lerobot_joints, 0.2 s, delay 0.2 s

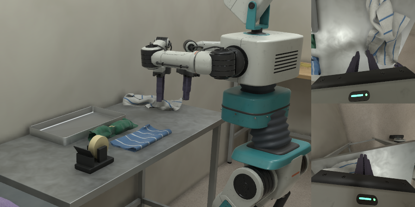R joints 82 30 -84 81 -96 89 149, 533 -154 862, 0 3 -100, -99 16 0, 2. L joints 86 10 -86 67 -95 92 88, 536 31 890, 0 0 -100, 51 -86 0, 28. Torso joints 334. Base. Camera -838 1486 1446, 67 -69 -28, -71 -70 3
{"right_j1.pos": 81.6, "right_j2.pos": 30.3, "right_j3.pos": -84.0, "right_j4.pos": 80.9, "right_j5.pos": -96.3, "right_j6.pos": 89.0, "right_j7.pos": 149.2, "right_grip.pos": 1, "left_j1.pos": 86.2, "left_j2.pos": 9.7, "left_j3.pos": -85.6, "left_j4.pos": 67.3, "left_j5.pos": -94.7, "left_j6.pos": 92.0, "left_j7.pos": 87.8, "left_grip.pos": 22, "t1.pos": 333.8, "forward.pos": 0.0, "left.pos": 0.0, "turn_left.pos": 0.0}

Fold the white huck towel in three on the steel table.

{"right_j1.pos": 81.6, "right_j2.pos": 30.3, "right_j3.pos": -84.0, "right_j4.pos": 81.0, "right_j5.pos": -96.4, "right_j6.pos": 89.0, "right_j7.pos": 149.3, "right_grip.pos": 2, "left_j1.pos": 84.5, "left_j2.pos": 10.0, "left_j3.pos": -86.5, "left_j4.pos": 68.3, "left_j5.pos": -95.7, "left_j6.pos": 90.3, "left_j7.pos": 86.8, "left_grip.pos": 22, "t1.pos": 333.8, "forward.pos": 0.0, "left.pos": 0.0, "turn_left.pos": 0.0}
